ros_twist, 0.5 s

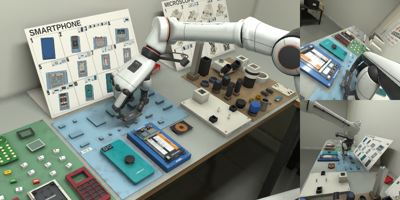R 548 420 48, 0 0 -100, -36 93 0, 34, tips 22 29 165, 22 105 167, 9 63 92, -15 60 82, -31 58 74. Base. Camera -299 764 740, 74 -36 -57, -36 -93 11

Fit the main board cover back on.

twist: {linear: {x: -0.154, y: -0.057, z: 0.011}, angular: {x: 0.00, y: 0.00, z: -0.04}}
gripper: {position: 0.019}
thumb: {thumb_x: 0.000, thumb_y: 0.000, thumb_z: 0.000}
index: {index_x: 0.000, index_y: 0.000, index_z: 0.000}
middle: {middle_x: 0.000, middle_y: 0.000, middle_z: 0.000}
ring: {ring_x: 0.000, ring_y: 0.000, ring_z: 0.000}
little: {little_x: 0.000, little_y: 0.000, little_z: 0.000}
cmd_vel: {linear: {x: 0.000, y: 0.000}, angular: {z: 0.000}}
